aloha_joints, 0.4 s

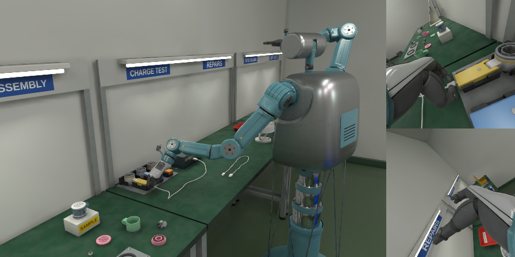R joints 8 146 32 132 -124 77 19, 465 -280 682, 99 15 4, 15 -99 0, 96, tips 15 -12 123, 21 106 124, 4 106 125. L joints 28 26 17 62 -20 -76 95, 458 632 25, 29 9 -95, 37 -93 2, 3, tips 15 -34 107, 18 -58 110, 6 -45 63. Torso joints 360. Base. Camera -622 1307 656, 73 -63 -26, -66 -75 -2
[0.489, 0.455, 0.303, 1.078, -0.348, -1.319, 1.666, 0.03, 0.015, -0.034, 0.107, 0.018, -0.058, 0.110, 0.006, -0.045, 0.063, 0.136, 2.543, 0.563, 2.300, -2.163, 1.347, 0.338, 1.00, 0.015, -0.012, 0.123, 0.021, 0.106, 0.124, 0.004, 0.106, 0.125, 0.360, 0.000, 0.000, 0.000]

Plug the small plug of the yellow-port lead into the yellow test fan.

[0.491, 0.455, 0.303, 1.076, -0.348, -1.319, 1.666, 0.14, 0.016, -0.026, 0.107, 0.017, -0.065, 0.109, 0.006, -0.044, 0.068, 0.137, 2.543, 0.563, 2.300, -2.163, 1.347, 0.338, 1.00, 0.015, -0.012, 0.123, 0.021, 0.106, 0.124, 0.004, 0.106, 0.125, 0.360, 0.000, 0.000, 0.000]
